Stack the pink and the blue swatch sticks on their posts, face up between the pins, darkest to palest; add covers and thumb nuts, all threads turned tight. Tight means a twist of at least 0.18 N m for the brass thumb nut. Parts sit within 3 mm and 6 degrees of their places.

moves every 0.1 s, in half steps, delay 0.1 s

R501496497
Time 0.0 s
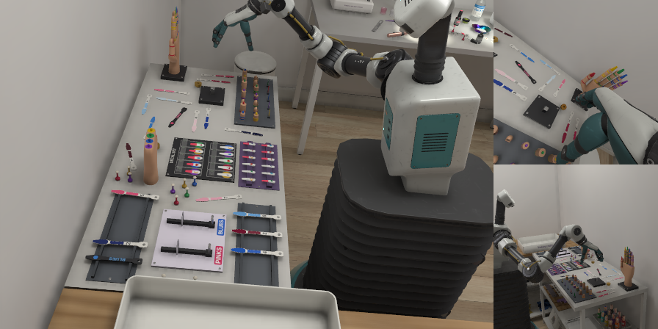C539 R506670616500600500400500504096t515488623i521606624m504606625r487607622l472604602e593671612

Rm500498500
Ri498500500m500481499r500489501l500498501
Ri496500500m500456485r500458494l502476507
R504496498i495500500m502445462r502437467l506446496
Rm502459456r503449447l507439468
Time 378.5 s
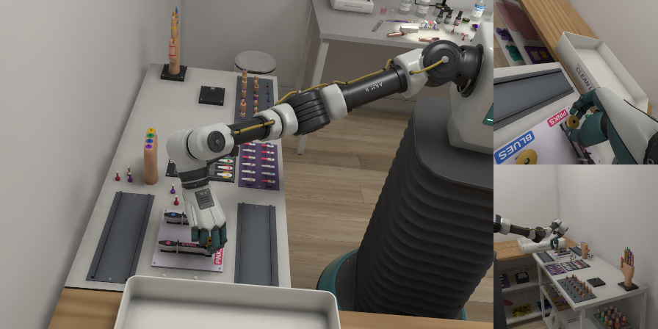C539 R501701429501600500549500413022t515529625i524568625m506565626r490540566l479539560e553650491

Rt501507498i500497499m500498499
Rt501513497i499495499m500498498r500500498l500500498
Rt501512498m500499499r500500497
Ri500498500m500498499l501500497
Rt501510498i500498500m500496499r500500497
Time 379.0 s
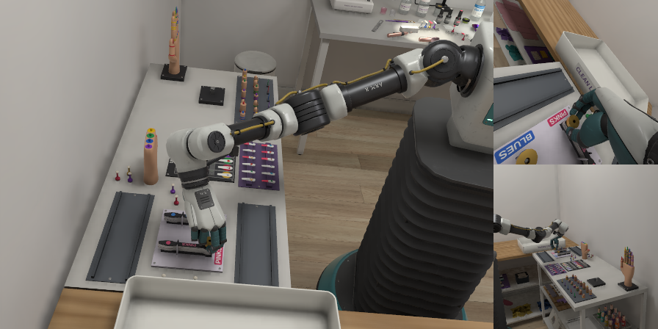C539 R500701429501600501548500412019t515530624i523565625m506564625r490540564l479539558e553650491

Rt501511497i500497499m500495498r500500497l501501497
Rt501512497
Rt501513496i500496499m500494497r500500497l500500498
R505496502498504501500m500494498l500500498
R503496503500524500500r500501497l500500498
R503494503500544500500l500501498
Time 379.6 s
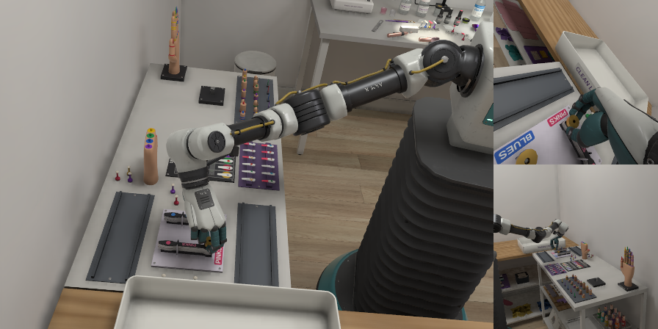C539 R500701429500600500548500412018t515530625i524564625m506564625r490540559l479540554e553650492

R505494502500556500500
R505496502498560501500t502513497i499497499r500501498l500501499
R504496500498560501500
R504496500500562500500
R503496501500562500500i499496499r499502499l500501499
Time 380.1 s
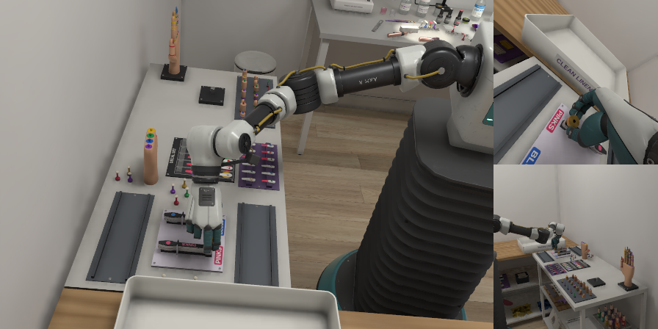C539 R501701429500600500509500400018t514531625i524565625m507564625r490541557l478541552e550646513

R504496500500562500500t502511497i499497499m499495498r499501500
R504496498498546501500t501504499i500499500m500498499
R504494498497526499500t500499500i500501500m500501500r501499500l500499501
R503494501499494498500t500497500i500503500m501503500r501499500
R501496502500462500500t501496500i500505500m500505500
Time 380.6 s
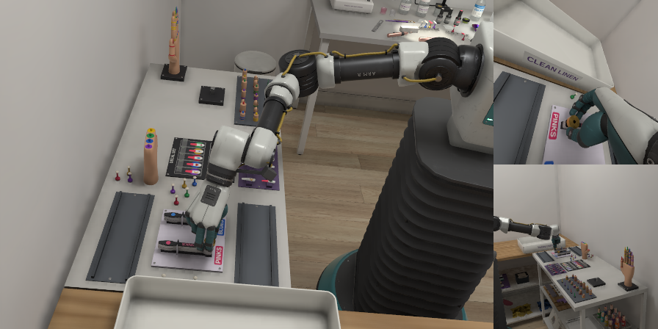C539 R501701429500600500462500407020t514529625i524565625m506565625r490542556l478542551e549639521

R501496502500442500500i500503500
R501496502500434500500t500496500i500499500m500502500r500500502l501500501
R503496503500430500500i500499500r500499502l501498503
R505496502498430501500t500499500r499499505l501498505
R504496500498436501500i500501501
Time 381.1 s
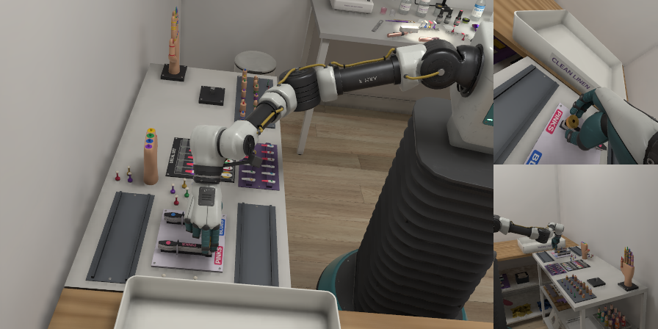C539 R500701429501600501508501400029t514524625i524568625m507569625r491541558l478540553e551648511

R503496501500442500500
R507496501500456500500r500500502l500500502
R508494503501478502500r500500502
R505494506501494502500r500500502l500500502
Rr500500502
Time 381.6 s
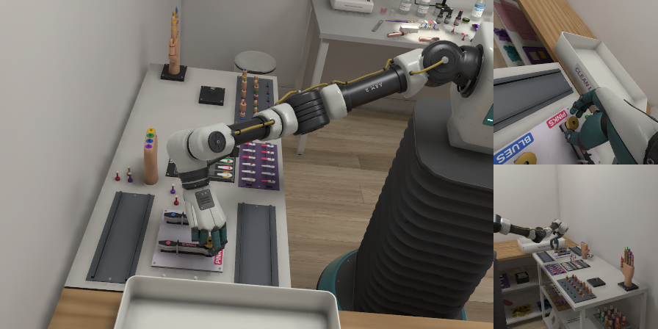C539 R501701428501600500548499412030t514524625i524569626m507569625r490540563l478539558e553650492

R502496504r500500502
Rr500500502l501500501
hold
R507494501
R523494498501500502500
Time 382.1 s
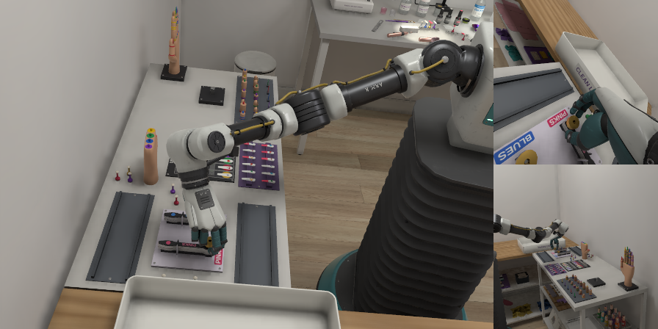C539 R501701429501600500548500413030t514524625i524569626m507569625r490540566l479539560e553650491

R540496491
R543498478
R529496467t501504499
R506496460
R487496462t498508498
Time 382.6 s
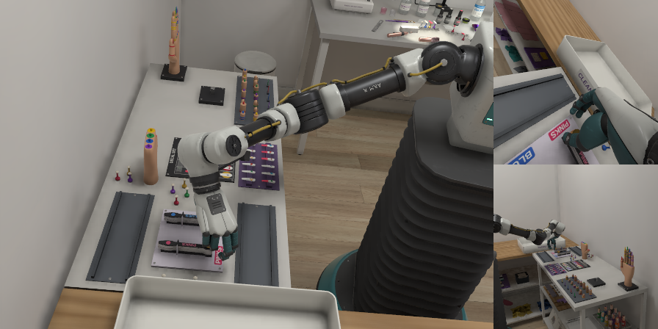C539 R507701425500600501548501412035t517519626i524569626m507569625r490540566l479539560e554653496

R471496476t493508498
R463496491t491506499
R466498518t489499500
R481498535t492495501
R499496547t494494501
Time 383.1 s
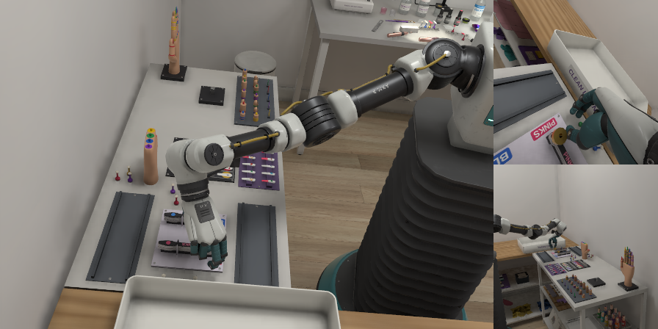C539 R500702420501600500548500412022t516532623i524569626m507569625r490540566l479539560e556646477

R519494542t498495501
R537494527t503497501
R545494506t505498501
R542496485t506500500
R532496468t504504500
